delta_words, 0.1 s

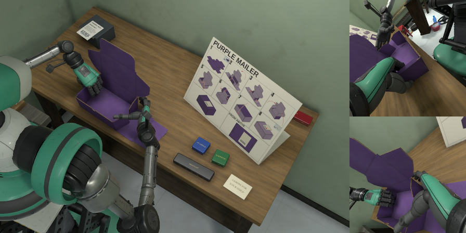R -192 1220 841, -83 16 53, 55 26 79, 96, tips 15 -32 111, 21 125 111, 4 126 112, -13 126 109, -29 120 90. L -358 1276 943, 0 100 0, -76 0 65, 11, tips 15 -35 124, 20 -62 125, 4 -59 126, -13 -57 122, -27 -58 109. Base. Camera 2103, 0 84 54, 100 0 0

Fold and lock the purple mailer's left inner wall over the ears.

R left 1 down 1 near 9 tipnear 1 cw 1 tipright 2t500497497i500503497m500503497r500503497l499503496 L right 0 close 2t500499500i500500500m500500500r500501500l500500500 B500500500
